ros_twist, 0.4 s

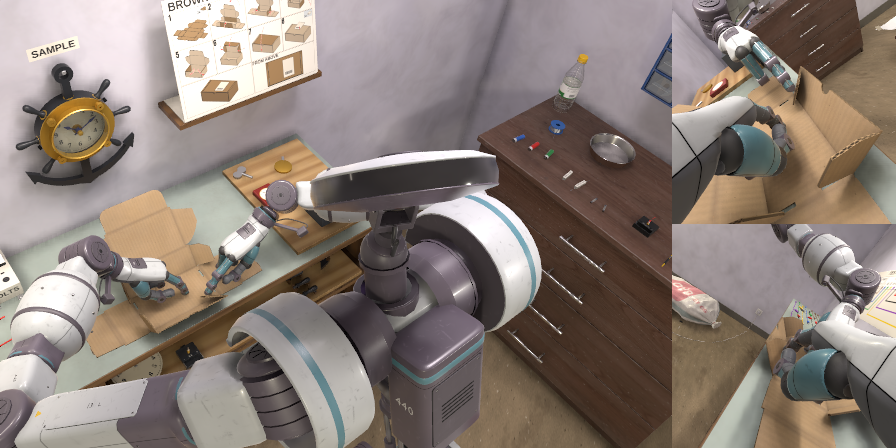R 568 -30 20, -3 34 -94, -3 94 34, 0, tips 45 95 117, 38 137 149, 7 50 80. L 625 156 12, -1 -3 -100, 7 100 -3, 0, tips 45 -96 117, 39 -135 150, 8 -50 80. Base. Camera -291 508 1367, 47 -49 -74, -63 -77 11

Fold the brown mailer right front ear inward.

right_twist: {linear: {x: 0.095, y: -0.094, z: 0.126}, angular: {x: -0.16, y: -0.02, z: 0.00}}
right_gripper: {position: 0.000}
right_thumb: {thumb_x: 0.000, thumb_y: 0.000, thumb_z: 0.000}
right_index: {index_x: 0.005, index_y: -0.004, index_z: 0.002}
right_middle: {middle_x: 0.000, middle_y: 0.000, middle_z: 0.000}
left_twist: {linear: {x: 0.000, y: 0.003, z: 0.003}, angular: {x: 0.00, y: 0.00, z: 0.00}}
left_gripper: {position: 0.000}
left_thumb: {thumb_x: 0.000, thumb_y: 0.000, thumb_z: 0.000}
left_index: {index_x: 0.002, index_y: -0.003, index_z: -0.002}
left_middle: {middle_x: 0.000, middle_y: 0.000, middle_z: 0.000}
cmd_vel: {linear: {x: 0.000, y: -0.001}, angular: {z: -0.002}}
